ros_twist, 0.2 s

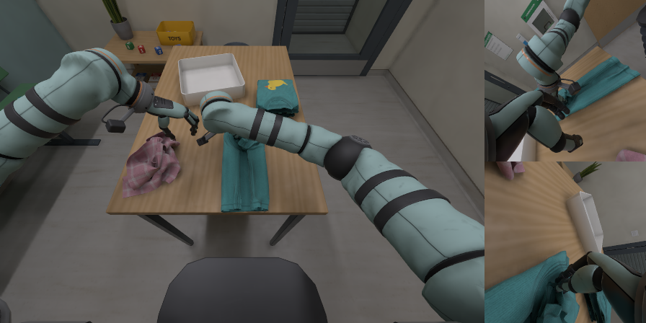R 553 22 858, 0 -37 -93, 97 23 -10, 0, tips 13 37 105, 19 45 106, 3 39 106. L 474 159 955, 0 0 -100, -34 94 0, 40, tips 13 -13 104, 18 -66 105, 3 -66 105. Base. Head 0 48. Camera 156 2 1318, 54 0 -84, 0 -100 0

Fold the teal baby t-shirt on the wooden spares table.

right_twist: {linear: {x: 0.001, y: 0.029, z: -0.023}, angular: {x: -0.14, y: 0.00, z: 0.00}}
right_gripper: {position: 0.000}
right_thumb: {thumb_x: 0.000, thumb_y: 0.000, thumb_z: 0.000}
right_index: {index_x: 0.000, index_y: 0.000, index_z: 0.000}
right_middle: {middle_x: 0.000, middle_y: 0.000, middle_z: 0.000}
left_twist: {linear: {x: 0.000, y: 0.000, z: 0.000}, angular: {x: 0.00, y: 0.00, z: 0.00}}
left_gripper: {position: 0.040}
left_thumb: {thumb_x: 0.000, thumb_y: 0.000, thumb_z: 0.000}
left_index: {index_x: 0.000, index_y: 0.000, index_z: 0.000}
left_middle: {middle_x: 0.000, middle_y: 0.000, middle_z: 0.000}
cmd_vel: {linear: {x: 0.000, y: 0.000}, angular: {z: 0.00}}
head: {pan: 0.00, tilt: 0.00}
